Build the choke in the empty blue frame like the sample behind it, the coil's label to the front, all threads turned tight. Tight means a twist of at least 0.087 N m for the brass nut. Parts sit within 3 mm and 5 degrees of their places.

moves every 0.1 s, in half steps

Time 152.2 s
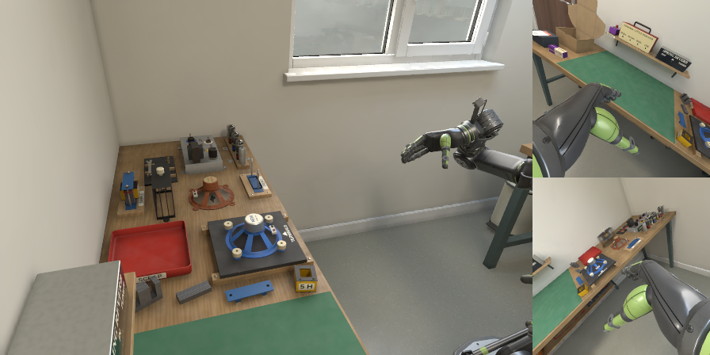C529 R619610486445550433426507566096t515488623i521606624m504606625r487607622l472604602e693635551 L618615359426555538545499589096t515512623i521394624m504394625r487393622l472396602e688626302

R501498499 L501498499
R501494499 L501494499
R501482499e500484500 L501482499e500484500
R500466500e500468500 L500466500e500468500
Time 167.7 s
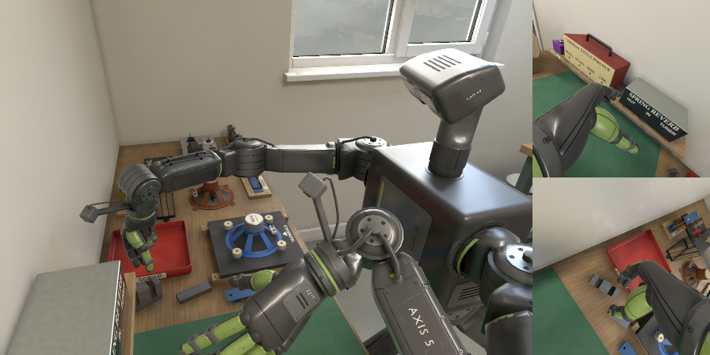C529 R434643408525593472438537569046t515516625i524577625m507577625r490540566l479540560e492598458 L489591331422555530535499594096t515512623i521394624m504394625r487393622l472396602e565602282

R500530500
R501512501
hold
hold
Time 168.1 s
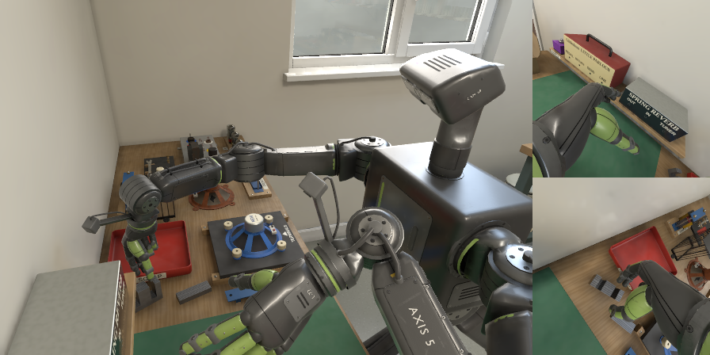C529 R434648408525593472438537569046t515516625i524577625m507577625r490540566l479540560e492601458 L489591331422555530535499594096t515512623i521394624m504394625r487393622l472396602e565602282

hold
R497508497499500499500
R491522492
R489540488
R490550491
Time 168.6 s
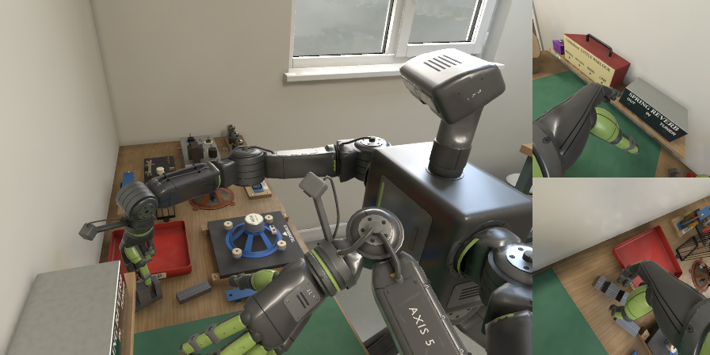C529 R432653406525593472438538569046t515516625i524577625m507577625r490540566l479540560e492603455 L489591331422555530535499594096t515512623i521394624m504394625r487393622l472396602e565602282

R494544495
R500528500499502501500
R503514500
hold
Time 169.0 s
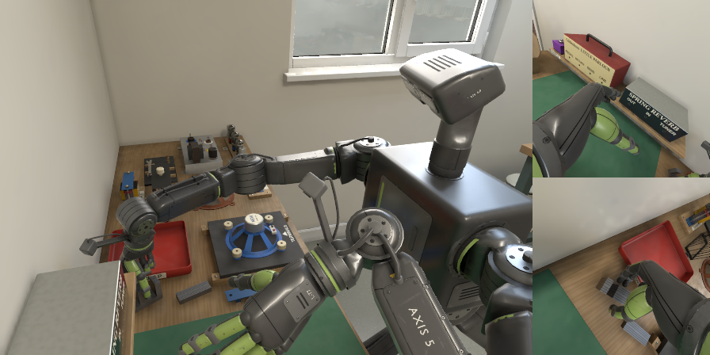C529 R431660405525592471439538569046t515516625i524577625m507577625r490540566l479540560e493606453 L489591331422555530535499594096t515512623i521394624m504394625r487393622l472396602e565602282

hold
Rt500507500i500495500m500494500
Rt500513500i500488500m500488500
Rt500513500m500488500
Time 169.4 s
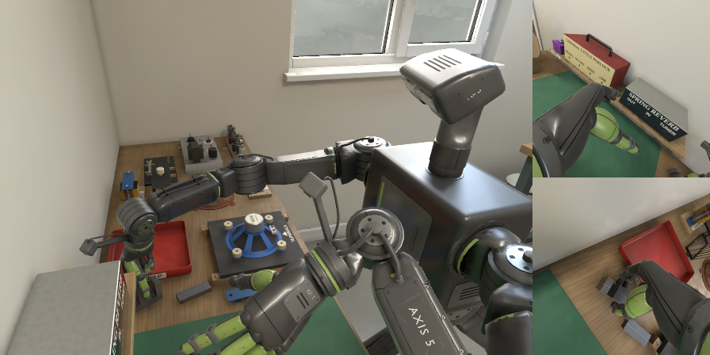C529 R431660405525593471439538569030t515525625i524570625m507570626r490540566l479540560e493606453 L489591331422555530535499594096t515512623i521394624m504394625r487393622l472396602e565602282

Rt500510500i500489500m500489500
Rt501508497i499497499m499496498l500500499
Rt502523492i498491497m499490495r500500498l500500497
Rt504536484i498485494m499484492r500500497
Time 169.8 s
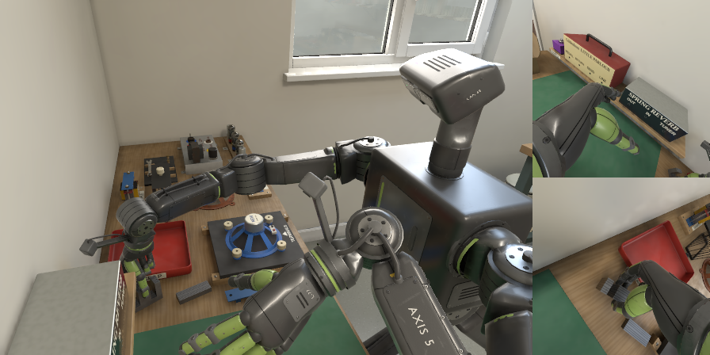C529 R431661405525593471439538569026t515528624i523569625m506569625r490540564l479540558e493606453 L489591331422555530535499594096t515512623i521394624m504394625r487393622l472396602e565602282

Ri498483494m499483492r500500497
Rt504534485i498480494m499480492r500500497l501500498
Rr500500497l501501498
Rr500500497l501501498
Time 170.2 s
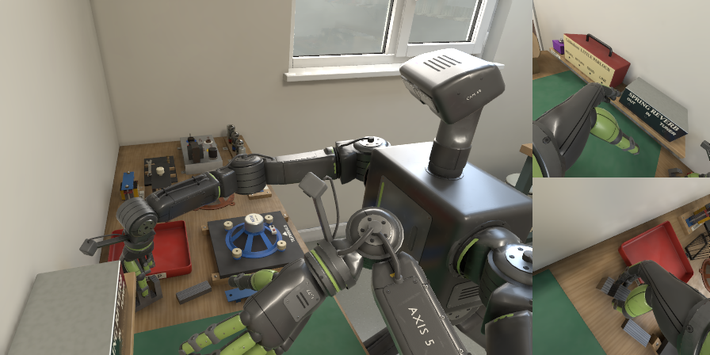C529 R431660405524593472439538569025t515529624i524569625m506569625r490540561l479540555e493606453 L489591331422555530535499594096t515512623i521394624m504394625r487393622l472396602e565602282

Rm499479491r500500497l500500498
hold
R504496501r500501498l500500498
R504486501
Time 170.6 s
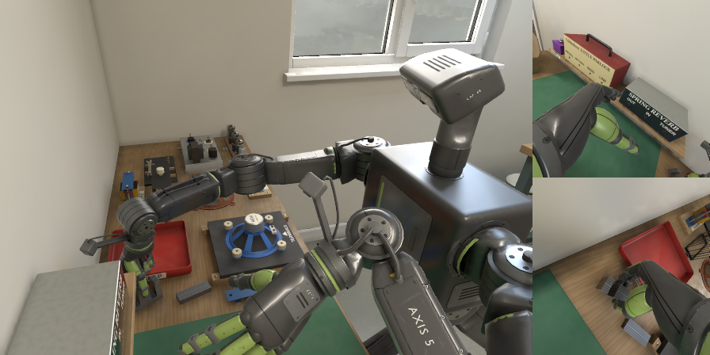C529 R431660405525593472439538569024t515530624i524569625m506569625r491540558l479540553e493606453 L489591331422555530535499594096t515512623i521394624m504394625r487393622l472396602e565602282

R501472501
R501446501i497480493r499501499l500501499
R501426501
R502412504e495454493
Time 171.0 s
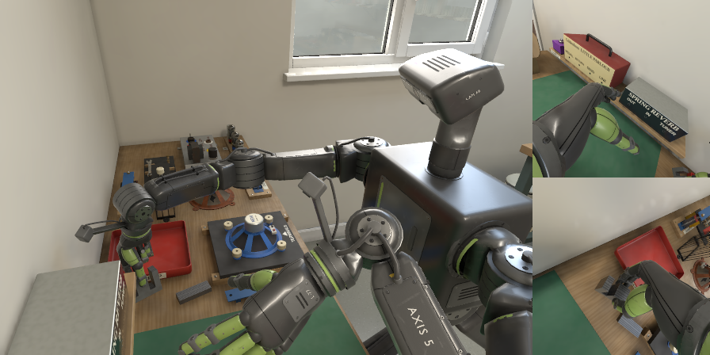C529 R431650405525592471439538569023t515530623i523568625m505568625r490541557l478541552e492602453 L489591331422555530535499594096t515512623i521394624m504394625r487393622l472396602e565601282

R502412504t503532486i498480493r500501499l500501499e497452492
R500416503e501452487
R501424501
R501440501
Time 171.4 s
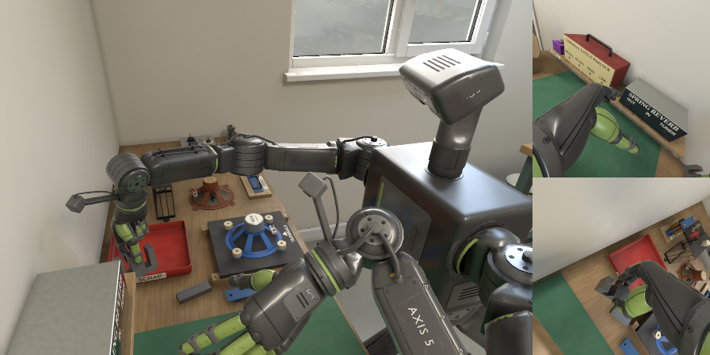C529 R431633405525592471439538569023t515530623i524568625m505568625r490542556l478542551e492593452 L489591331422555530535499594096t515512623i521394624m504394625r487393622l472396602e565601282

R504460501
R504478501
hold
hold
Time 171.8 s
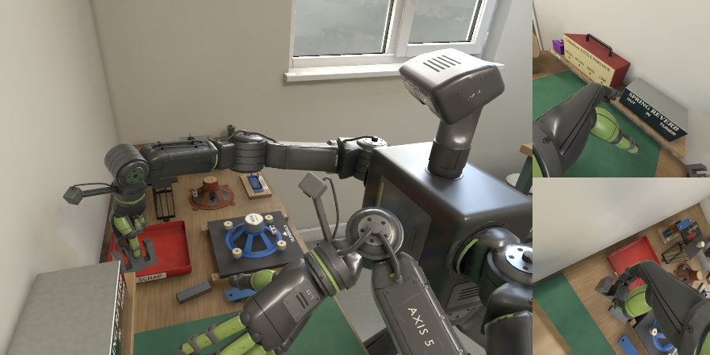C529 R431630405525592471439538569023t515530623i524568625m505568625r490542556l478542551e492590451 L488591331422555530535499594096t515512623i521394624m504394625r487393622l472396602e565602282

hold
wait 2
R503494506
hold
R503494503t502531486r500501499
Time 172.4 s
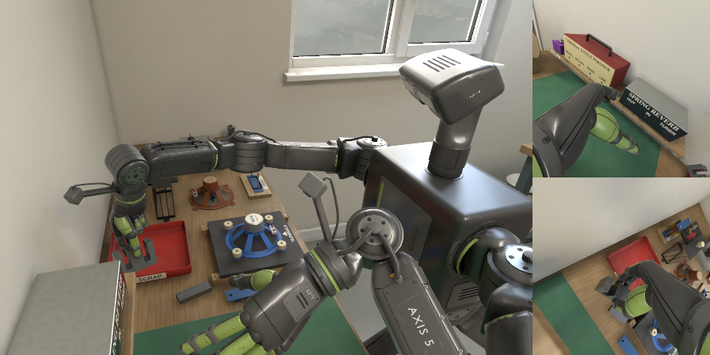C529 R431631405525592471439538569023t515530623i524568625m505568625r490542556l478542551e492590451 L489591331422555530535499594096t515512623i521394624m504394625r487393622l472396602e565602282

hold
hold
R509492514501498501500
R516492530500496503500
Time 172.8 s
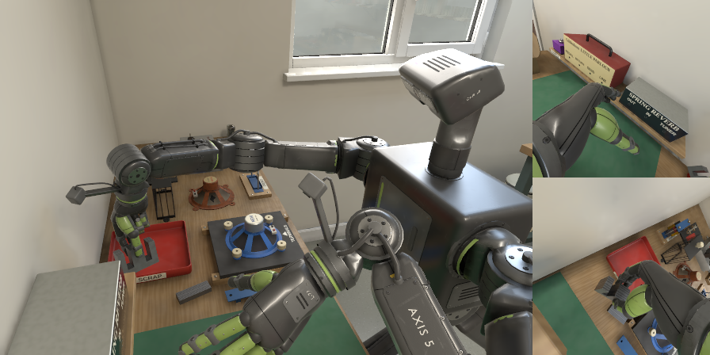C529 R432631407525593472438537569023t515530623i524568625m505568625r490543556l478542551e492591453 L488591330422555530535499594096t515512623i521394624m504394625r487393622l472396602e565602282

R525492555503494508500
R538490577505490515500
R548488593508488521500
R554484601511486526500
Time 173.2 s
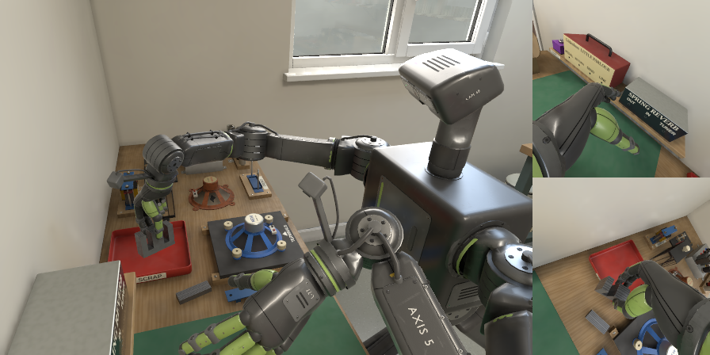C529 R439630424514597478429525566023t514530623i524568625m505568625r490543556l478542551e494594476 L488591331422555530535499594096t515512623i521394624m504394625r487393622l472396602e565602282

R557482603513482531500e547502632
R559482605516480533500e557500622
R557482603517480532500e569500617
R557482603520480529500e577500605
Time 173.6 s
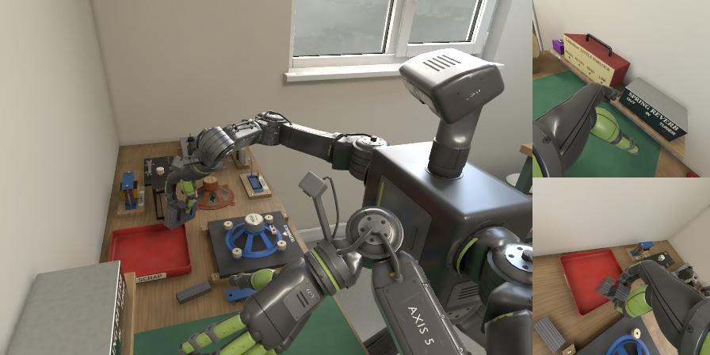C529 R450627448491599490417498556023t514530623i524567625m505568625r490543556l478542551e507595503 L489591331422555530535499594096t515512623i521394624m504394625r487393622l472396602e565602282

R556480605520480526500e590500600
R556482605519480520500e602502596
R556480605519480517500e616498586
R555480604519478512500
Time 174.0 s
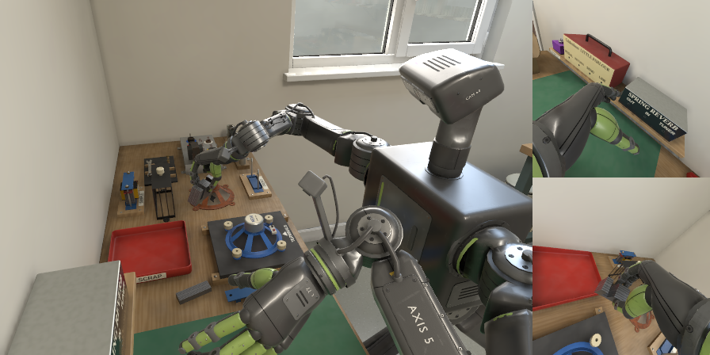C529 R462625472477597502411478541023t514529623i524567625m505567625r490543556l478542551e529595525 L488591331422555530535499594096t515512623i521394624m504394625r487393622l472396602e565602282

R553482605517478505500
R552482607514478499500
R552482607513478495500
R552482607511476491500
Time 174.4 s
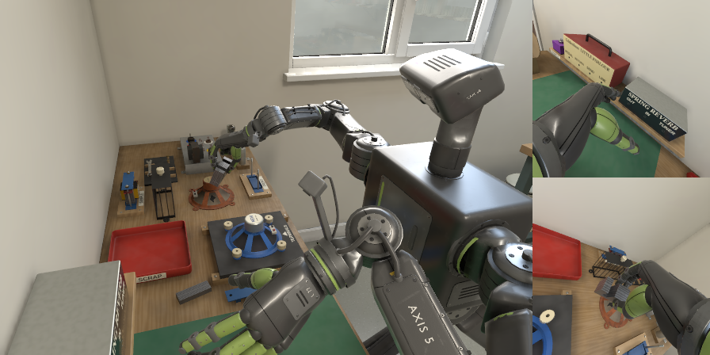C529 R472622496477597509406476522023t514529624i524566625m505567625r490543556l478542551e560596536 L489591331422555530535499594096t515512623i521394624m504394625r487393622l472396602e565602282

R551486608508476485500
R548486608506476481500e592508500
R548490608505472477500e563508496
R546494607501470472500e541504497
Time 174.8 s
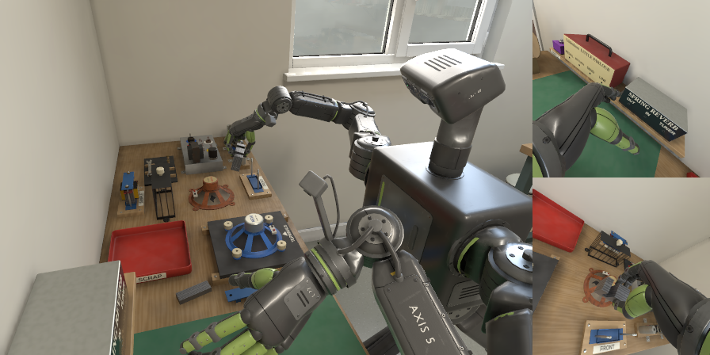C529 R482621517489599509401488505023t514529624i524566625m505567625r490543556l478542551e581597536 L489591331422555530535499594096t515512623i521394624m504394625r487393622l472396602e565602282

R545502608498470469500e514498499
R543510604496468466500e493496502
R538526589496468469500
R529536569496470475500
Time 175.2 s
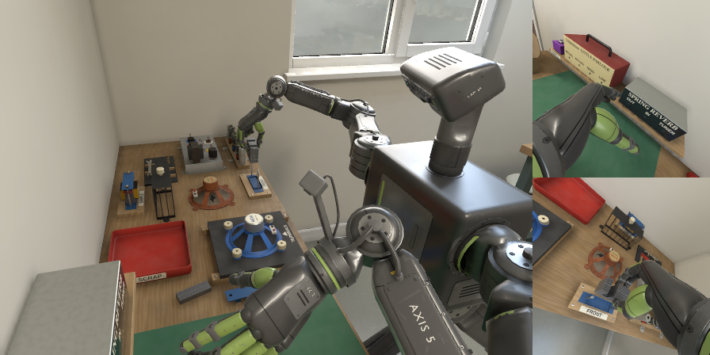C529 R493627542513599505403513480023t514529624i524566625m505567625r490543556l478542551e581596536 L489591331422555530535499594096t515512623i521394624m504394625r487393622l472396602e565601282

R518536540498478485500
R508526515500488492500
R503512500501494499500
Rt505532487i497481493
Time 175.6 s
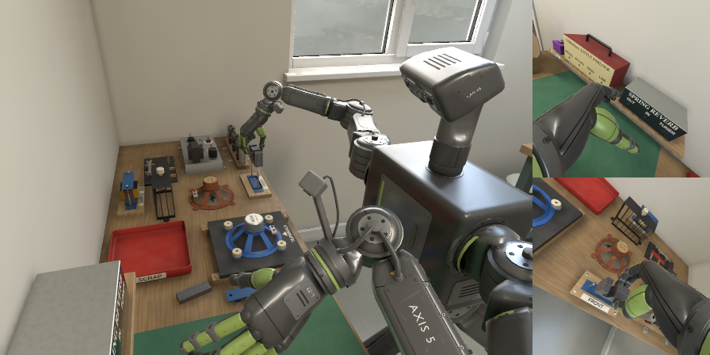C529 R495633546517598505406518471023t514529624i524566625m505567625r490543556l478542551e579596536 L489591331422555530535499594096t515512623i521394624m504394625r487393622l472396602e566602282

hold
hold
hold
hold
R501492496
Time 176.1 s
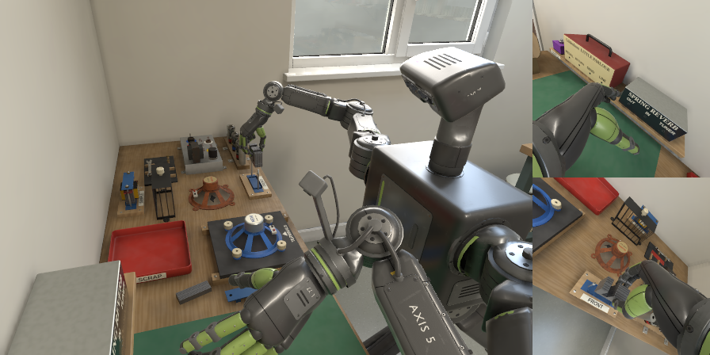C529 R495633546517598506406518471023t514529624i523567625m505567625r490543556l478542551e579596536 L489591331422555530535499594096t515512623i521394624m504394625r487393622l472396602e565602282

R500490494
hold
hold
R500504497
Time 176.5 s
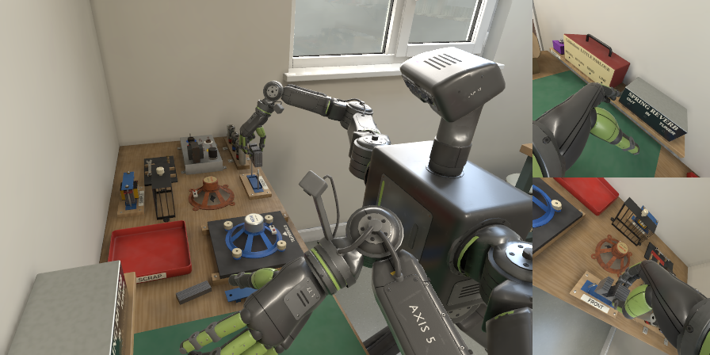C529 R494633545517598506406518471023t514529624i523567625m505567625r490543556l478542551e579596536 L489591331422555530535499594096t515512623i521394624m504394625r487393622l472396602e565601282

R500516497
R500536497499500499500
R499550499499500501500
R499558501497502503500
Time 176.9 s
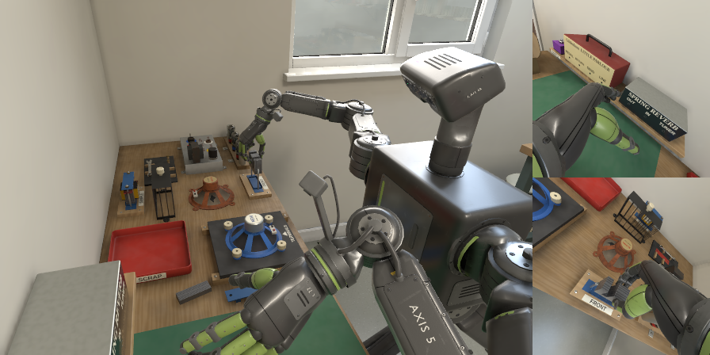C529 R494641545517598505406518471023t515529624i523567625m505567625r490543556l478542551e580597536 L489591331422555530535499594096t515512623i521394624m504394625r487393622l472396602e565601282

R499554501t503532487e504516498
R500540500499500501500e500512500
R499522499
R500510497503500503500
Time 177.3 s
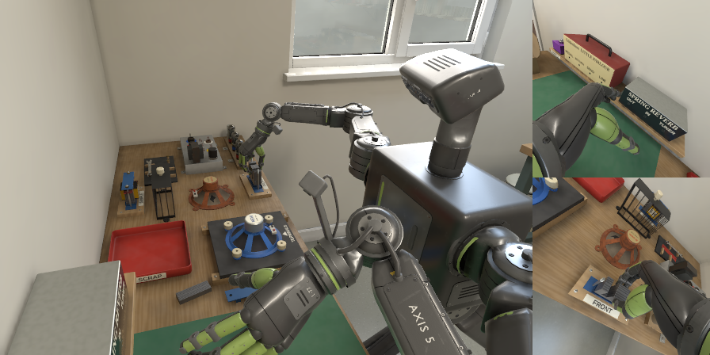C529 R494652546517599503406517471023t514529624i523567625m505567625r490543556l478542551e581599536 L489591331422555530535499594096t515512623i521394624m504394625r487393622l472396602e565602282

R500504494507500504500
R503502494
R503500497
R500498497
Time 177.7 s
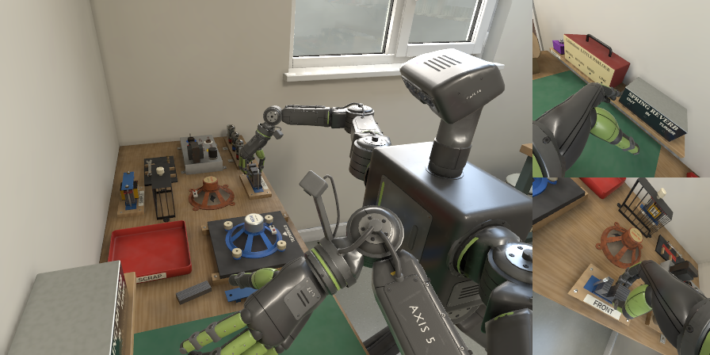C529 R494654545515599507405516472023t514529624i523567625m505567625r490543556l478542551e582598536 L489591331422555530535499594096t515512623i521394624m504394625r487393622l472396602e565602282

R499498499
R500496497
R501494496
R503494494
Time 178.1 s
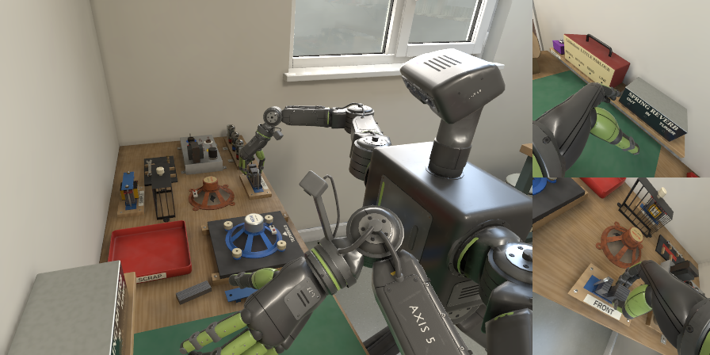C529 R494655545515599507405516472023t514529624i522566625m505566625r490543556l478542551e582599536 L489591331422555530535499594096t515512623i521394624m504394625r487393622l472396602e565602282

R501494493
hold
R501494496499500499500
R500496497496500499500
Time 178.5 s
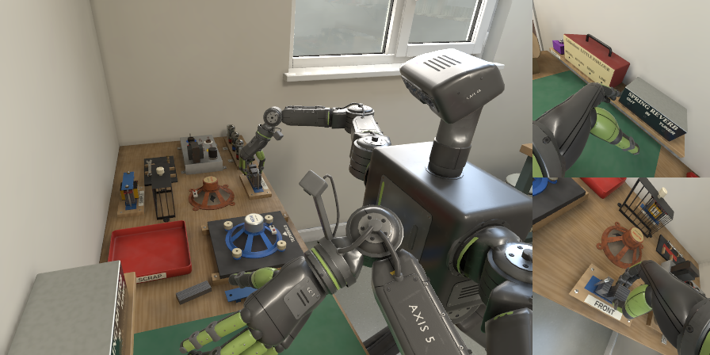C529 R494655545515599506405516472023t514529624i522566625m505566625r490543556l478542551e582598536 L489591331422555530535499594096t515512623i521394624m504394625r487393622l472396602e565602282

R500498500494500497500
R500498500496500499500
R499498499497500500500
R500496497t502533486
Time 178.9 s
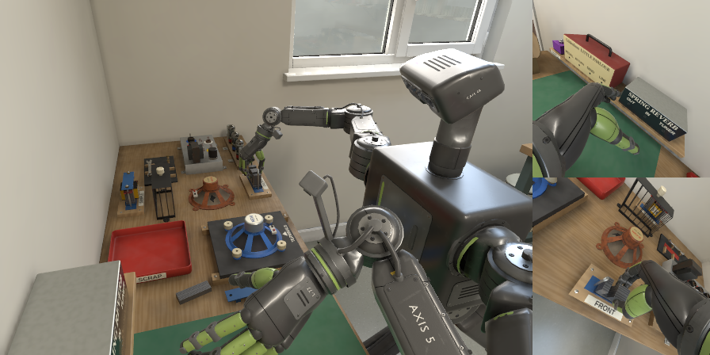C529 R494655545516599503405516472023t514529624i522566625m505566625r490543556l478542551e581599536 L489591331422555530535499594096t515512623i521394624m504394625r487393622l472396602e565602282

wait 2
R500500497t501517495i499491497m501491496
Rt501500500i500500501m500499500
Rt500498500i500502500m500502500
Rt500497500i500504500m499504500
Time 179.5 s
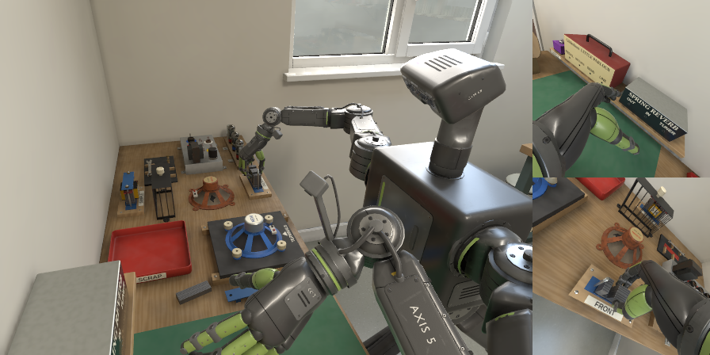C529 R494656545516599503405516472027t513526624i522568625m505568625r490543556l478542551e581599536 L489591331422555530535499594096t515512623i521394624m504394625r487393622l472396602e565602282

Rt501491500i500510500m500509500r500499502l500499501
Rt501491500i501509500r500498506l501498505
Rt501494500i501504500m501505500r500499504l500499503
Rm501501500r500499503l501498505
